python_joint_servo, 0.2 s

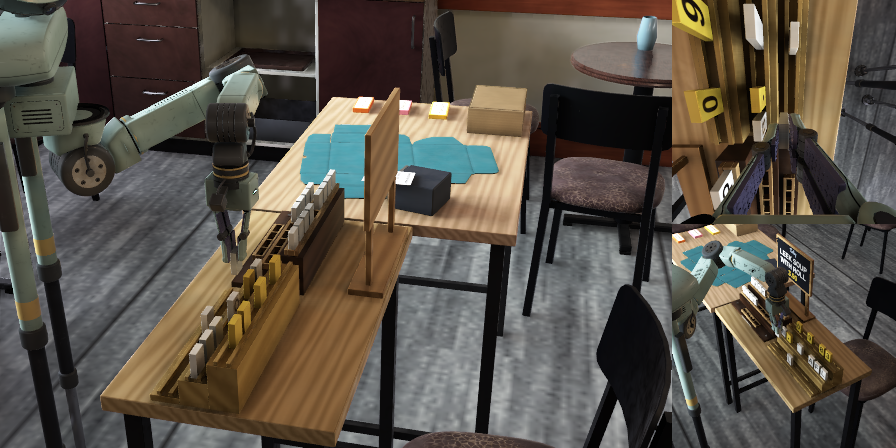R joints -20 109 75 119 66 93 12, 512 -278 118, 0 -1 -100, -91 41 0, 11. Torso joints 584. Base. Camera 437 -1716 852, 16 89 -43, 98 -18 0
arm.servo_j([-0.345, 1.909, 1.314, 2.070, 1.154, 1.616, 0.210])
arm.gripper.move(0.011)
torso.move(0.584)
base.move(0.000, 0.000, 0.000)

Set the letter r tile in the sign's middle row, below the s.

arm.servo_j([-0.472, 1.887, 1.277, 2.072, 1.152, 1.660, 0.322])
arm.gripper.move(0.009)
